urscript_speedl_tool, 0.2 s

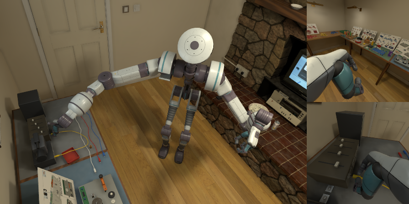R -682 1404 1091, -35 90 -27, -38 13 92, 0, tips 25 42 133, 28 69 136, 9 55 81. L 601 1101 814, -58 82 1, 2 0 100, 14, tips 24 -34 133, 26 -83 135, 8 -54 93. Base. Camera 2218, 5 68 73, 100 -7 0

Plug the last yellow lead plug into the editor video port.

speedl(in_tool([0.008, 0.002, 0.000, 0.00, 0.00, 0.00]), a=5) # right
rq_move(255) # right
set_thumb([0.000, 0.000, 0.000]) # right
set_index([0.000, 0.000, 0.000]) # right
set_middle([0.000, 0.000, 0.000]) # right
speedl(in_tool([0.000, 0.000, 0.000, 0.00, 0.00, 0.00]), a=5) # left
rq_move(225) # left
set_thumb([0.000, 0.000, 0.000]) # left
set_index([0.000, 0.000, 0.000]) # left
set_middle([0.000, 0.000, 0.000]) # left
set_base([0.000, 0.000, 0.00])
